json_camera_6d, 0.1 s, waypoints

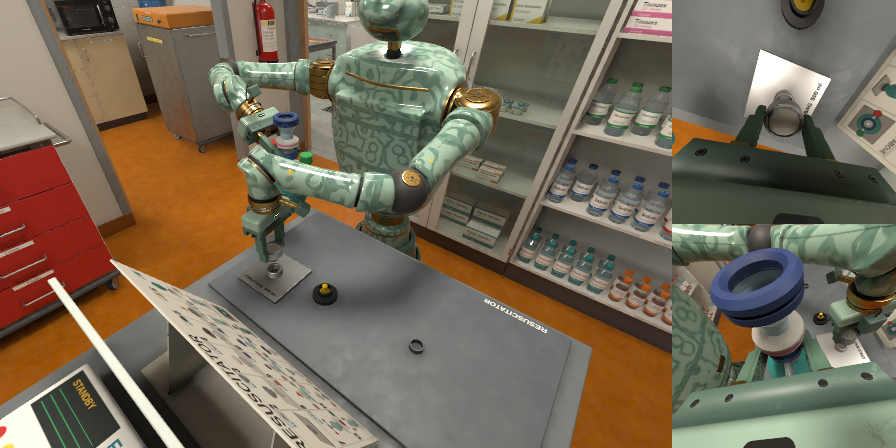R -118 -174 822, 68 73 -10, -60 47 -64, 45. L -149 59 784, -1 80 60, -49 52 -70, 49. Base. Camera 625, 2 -79 -61
{"right": {"position": [-0.118, -0.174, 0.822], "rotation": [0.418, -0.496, -0.761, -0.605, 0.474, -0.640], "gripper": 0.045}, "left": {"position": [-0.149, 0.059, 0.784], "rotation": [0.869, 0.307, -0.387, -0.494, 0.518, -0.698], "gripper": 0.049}, "base": [0.000, 0.000, 0.000]}

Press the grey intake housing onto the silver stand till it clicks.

{"right": {"position": [-0.118, -0.174, 0.821], "rotation": [0.407, -0.502, -0.763, -0.605, 0.477, -0.637], "gripper": 0.039}, "left": {"position": [-0.149, 0.057, 0.782], "rotation": [0.875, 0.300, -0.379, -0.484, 0.525, -0.700], "gripper": 0.048}, "base": [0.000, -0.001, 0.001]}
